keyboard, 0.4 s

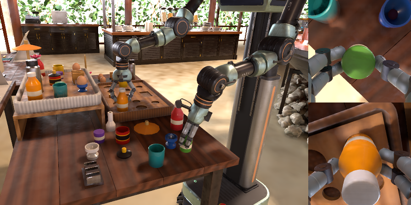R -145 399 1057, -1 100 0, -99 -1 -11, 50, tips 0 -34 146, 12 33 147, -12 33 147. L 127 416 701, -24 97 11, 41 0 91, 36, tips 0 26 145, 12 -27 147, -12 -26 146. Base. Camera 1259, 1 37 93, 100 -3 0

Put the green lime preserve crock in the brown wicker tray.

R> r16 z19 thumb 0 -10 0 index 0 10 0 middle 0 10 0 L> d40 r75 w17 e3 x15
